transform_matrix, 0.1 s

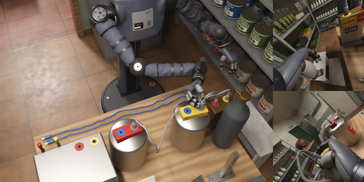R 682 51 1077, 100 -1 0, -1 -100 1, 12, tips 15 33 124, 24 59 126, 8 60 126, -10 43 56, -22 41 51. L 459 367 932, 18 -14 -97, -90 -42 -11, 28, tips 15 -25 124, 24 -69 125, 7 -69 125, -10 -40 66, -21 -39 60. Base. Camera 1265 -515 2165, -56 23 -80, 38 93 1
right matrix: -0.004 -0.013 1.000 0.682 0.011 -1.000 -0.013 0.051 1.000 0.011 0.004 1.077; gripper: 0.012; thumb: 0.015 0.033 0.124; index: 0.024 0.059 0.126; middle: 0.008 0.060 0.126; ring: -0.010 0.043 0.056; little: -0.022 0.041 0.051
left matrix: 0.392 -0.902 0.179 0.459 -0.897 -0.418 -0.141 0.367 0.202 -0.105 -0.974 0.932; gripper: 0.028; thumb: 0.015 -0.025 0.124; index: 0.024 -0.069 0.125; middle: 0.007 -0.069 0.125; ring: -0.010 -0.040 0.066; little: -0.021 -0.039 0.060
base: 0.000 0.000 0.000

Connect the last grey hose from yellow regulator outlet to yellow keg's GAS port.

right matrix: 0.005 -0.013 1.000 0.682 0.009 -1.000 -0.014 0.051 1.000 0.009 -0.004 1.072; gripper: 0.000; thumb: 0.019 0.061 0.112; index: 0.021 0.043 0.119; middle: 0.006 0.045 0.118; little: -0.021 0.041 0.051
left matrix: 0.393 -0.902 0.177 0.460 -0.897 -0.418 -0.142 0.367 0.202 -0.103 -0.974 0.931; index: 0.023 -0.069 0.126; middle: 0.007 -0.068 0.125
